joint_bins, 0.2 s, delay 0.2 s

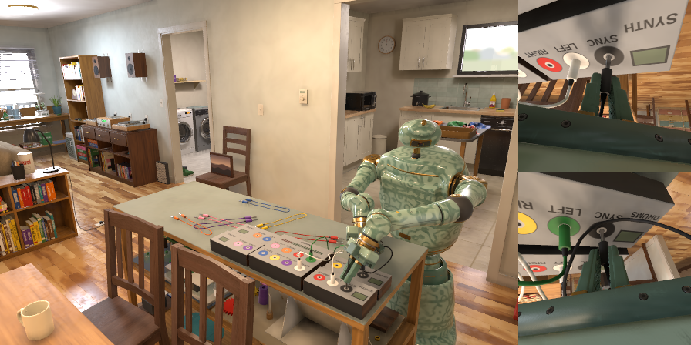R joints 87 -15 -53 53 69 -87 36, 666 167 94, 40 43 -81, -70 71 3, 13. L joints 112 24 -103 52 109 -62 32, 793 205 97, 53 -14 -84, 26 96 1, 12. Torso joints 187. Base. Camera 1573 892 758, -53 -80 -28, -83 56 -3

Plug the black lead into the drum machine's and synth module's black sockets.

126 127 127 123 125 134 124 0 123 126 129 123 126 132 125 0 128 128 128 128
